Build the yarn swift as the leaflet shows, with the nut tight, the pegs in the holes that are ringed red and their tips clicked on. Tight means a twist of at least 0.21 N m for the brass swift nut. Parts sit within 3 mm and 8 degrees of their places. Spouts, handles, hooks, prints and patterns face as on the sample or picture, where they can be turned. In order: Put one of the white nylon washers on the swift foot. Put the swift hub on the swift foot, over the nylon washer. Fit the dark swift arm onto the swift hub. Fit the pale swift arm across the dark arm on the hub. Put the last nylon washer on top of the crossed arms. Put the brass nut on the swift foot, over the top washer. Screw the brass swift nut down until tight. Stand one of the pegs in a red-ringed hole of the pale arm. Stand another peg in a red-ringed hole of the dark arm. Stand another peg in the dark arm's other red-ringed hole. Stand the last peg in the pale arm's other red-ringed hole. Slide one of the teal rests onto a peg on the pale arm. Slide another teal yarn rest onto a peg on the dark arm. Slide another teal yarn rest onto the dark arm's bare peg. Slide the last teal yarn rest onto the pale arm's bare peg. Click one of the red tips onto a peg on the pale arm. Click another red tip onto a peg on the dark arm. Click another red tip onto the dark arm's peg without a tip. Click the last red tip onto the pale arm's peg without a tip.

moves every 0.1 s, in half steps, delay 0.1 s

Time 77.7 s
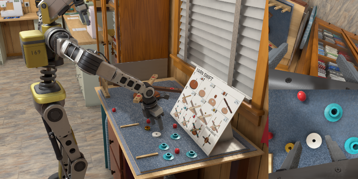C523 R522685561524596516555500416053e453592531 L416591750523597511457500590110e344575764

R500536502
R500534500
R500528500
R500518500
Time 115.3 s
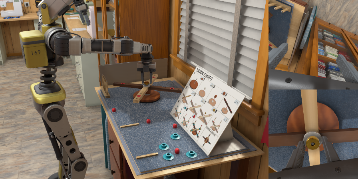C523 R514672674500600500600500493038e484597611 L416591750523597511457500590110e344575764

R500500500500396500500
R500500500500396500500
R500500500500394500500
R500500500500394500500
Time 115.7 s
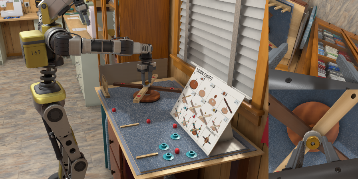C523 R514672674500600500576500565038e484598611 L416591750523597511457500590110e344575764

R500500500500396500500
R500500500500396500500
R500500500500394500500
R500500500500402500500
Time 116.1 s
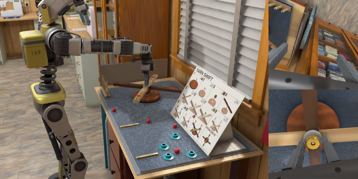C523 R514672674500600500507500600038e484598611 L416591750523597511457500591110e344575764

R500500500500438500500
hold
hold
hold
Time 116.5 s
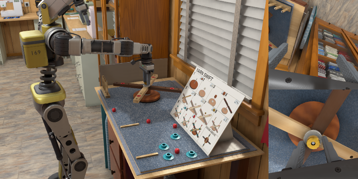C523 R514672674500600500461500592038e484598611 L416591750523597511457500590110e344575764

R500502500500544500462
R500500500500588500500e500492502
R500500500500604500500
R500500500500604500500
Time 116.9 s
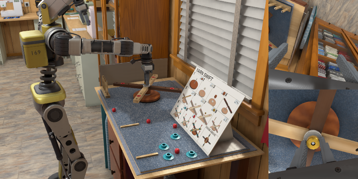C523 R514672674500600500492500600027e484598611 L416591750523597511457500590110e344575764

R500500500500604500500
R500500500500606500500
R500500500500606502500
R500500502500606502500
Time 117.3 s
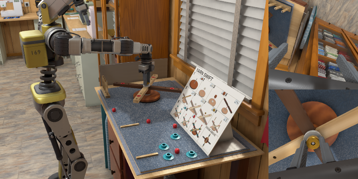C523 R514672674500600500564500577027e484597611 L416591750523597511457500591110e344575764

R500500502500606500500
R500500502500604500500
R502498502500604500500
R502498502500606500500
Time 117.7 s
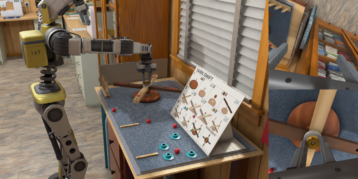C523 R514672674500600500600500509027e484597611 L416591750523597511457500590110e344575764

R502498502500606500500
R502498502500606500500e500492504
R502498502502606500500
R504498502500606500500
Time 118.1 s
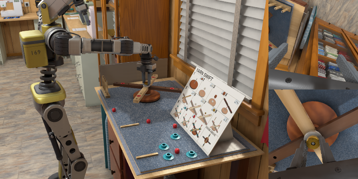C523 R513672674500600500577500436027e484597611 L416591750523597511457500590110e344575764

R504498502500606500500
R504498502500606498500
R504498500500604498500
R504498500500604498500
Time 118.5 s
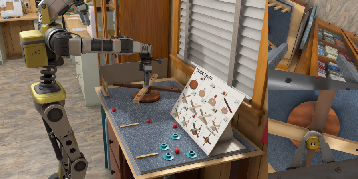C523 R513672674500600500508500400027e484596611 L416591750523597511457500590110e344575764

R504498500500606498500
R504498500500606498500
R504498500500606500500
R504498498500606500500
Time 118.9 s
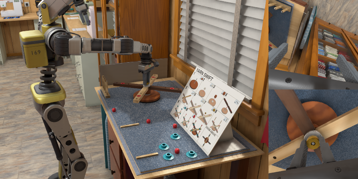C523 R513672674500600500436500423027e484596611 L416591750523597511457500590110e344575764

R504498498500606500500
R502498498500598500500e502490506
R502498498500562500500
hold
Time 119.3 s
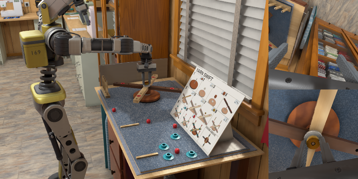C523 R514672674500600500401500489027e485595612 L416592750523597511457500590110e344575764

R502498498500504500500
hold
R502498498500500500511
hold
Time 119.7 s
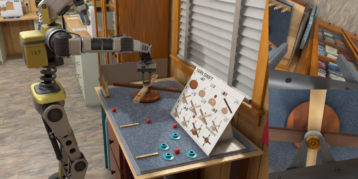C523 R514672674500600500400500500027e485595612 L416591750523597511457500590110e344575764

hold
hold
R500500500498492500500
R500500500498456500500
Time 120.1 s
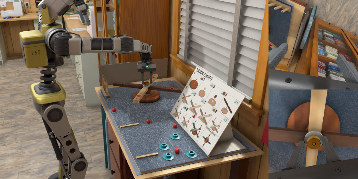C523 R514672674500600500400500500038e485595612 L416591750523597511457500591110e344575764

R498500500500418500500
R498500500500398500500
R500500500500394500500
R502500500500394500500
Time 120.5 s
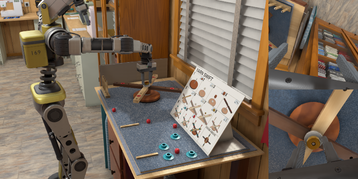C523 R514672674500600500413500451038e485595612 L416591750523597511457500591110e344575764

R502500500500396500500
R500500500500396500500
R498500500500394500500
R500500500500394500500
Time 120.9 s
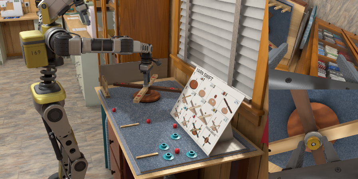C523 R514672674500600500473500404038e484596612 L416591750523597511457500590110e344575764

R500500500500396500500
R500500500500396500500
R500502500500394500500
R500500500500394500500
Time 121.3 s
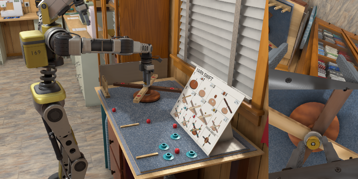C523 R514672674500600500549500413038e484597611 L416591750523597511457500590110e344575764

R500500500500396500500
R500500500500396500500
R500500500500402500500
R500500500500438500500
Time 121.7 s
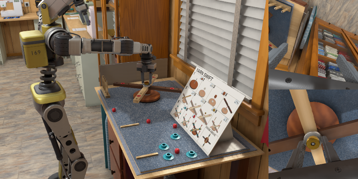C523 R514672674500600500596500473038e484597611 L416591750523597511457500590110e344575764

R500500500
hold
R502500500500500500462
hold
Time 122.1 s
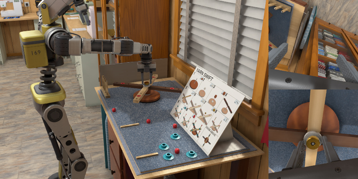C523 R514672674500600500600500500038e484598611 L416591750523597511457500590110e344575764

hold
hold
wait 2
R502500500500538500500
R502500500500574500500
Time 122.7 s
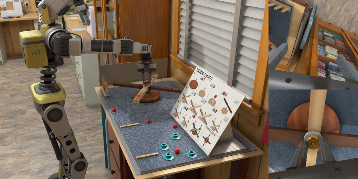C523 R514672674500600500600500498027e484598611 L416591750523597511457500590110e344575764

R502500500500588500500
R502500500500590500500e500492502
R502500500500592500500
R502500500500592500500
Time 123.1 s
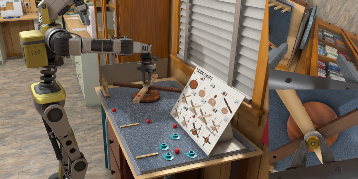C523 R514672674500600500579500438027e484597611 L416591750523597511457500591110e344575764

R502500500500590500500
R502500500500584500500
R502500500500554500500
hold
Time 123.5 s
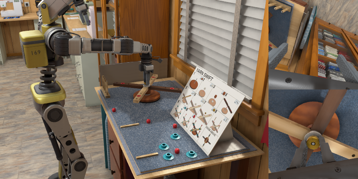C523 R514672674500600500528500404027e484597611 L416591750523597511457500590110e344575764

hold
hold
R502498500500546500500
R502498500500584500500
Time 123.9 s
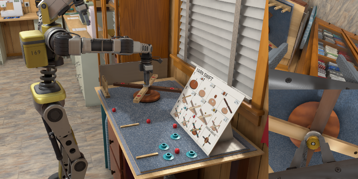C523 R514672674500600500521500402027e484596611 L416591750523597511457500590110e344575764

R502498500500562500500
R502498500500524500500
hold
hold
